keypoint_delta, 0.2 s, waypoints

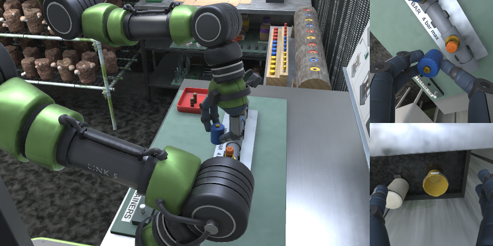R -42 530 293, 0 100 0, 98 0 -21, 126, tips 0 -75 146, 12 74 147, -12 74 147. L 54 457 608, -14 96 23, 51 27 -82, 23, tips 0 21 145, 12 -19 147, -12 -19 146. Base. Camera 617, -2 58 81, 100 4 0

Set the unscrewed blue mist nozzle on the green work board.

R500500500500500500500500500 L452506521489496516504503492t500490497i500508498m500508497 B500500500
